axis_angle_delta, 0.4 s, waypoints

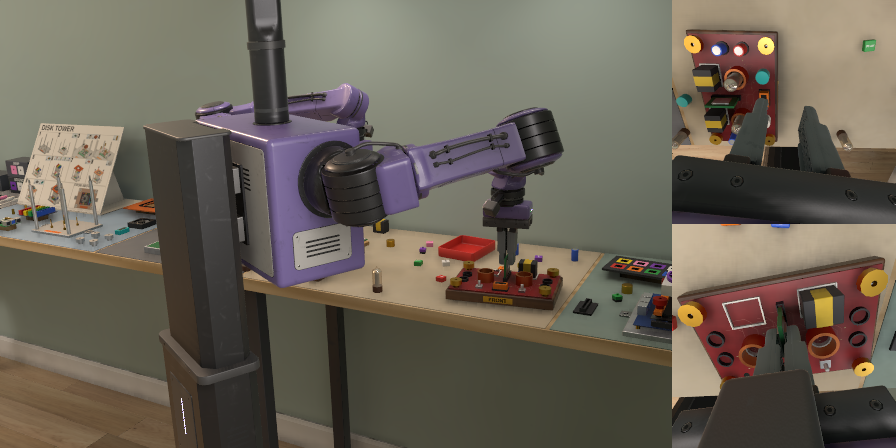R 543 -67 74, 0 0 -100, 59 -81 0, 8. L 385 289 182, 0 0 -100, 32 -95 0, 32. Base. Camera -509 -1185 600, 48 83 -28, 86 -51 -5

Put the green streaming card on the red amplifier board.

right position: 0.0 0.0 -1.2; rotation: 0.00 -1.00 -0.03 0.1; gripper: 0.0
base: 0.0 0.0 0.0
